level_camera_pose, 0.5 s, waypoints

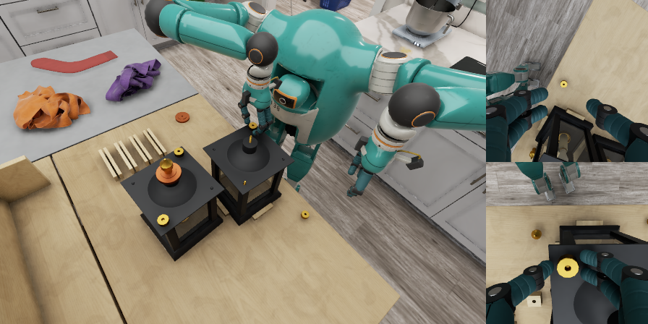R 65 547 544, 1 100 -1, 65 -1 -76, 30, tips 0 -24 146, 12 23 147, -12 23 146. L 298 502 328, 0 100 0, -44 0 -90, 45, tips 0 31 145, 12 -30 147, -12 -31 147. Base. Camera 770, 5 80 59, 100 -7 0
R516637386501600499565499424030t500500500i500500500m500500500 L575626332500600500456500410045t500500500i500500500m500500500 B500500500

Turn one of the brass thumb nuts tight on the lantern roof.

R517637386501600499562499422020t500505500i500494500m500495500 Lm500499500
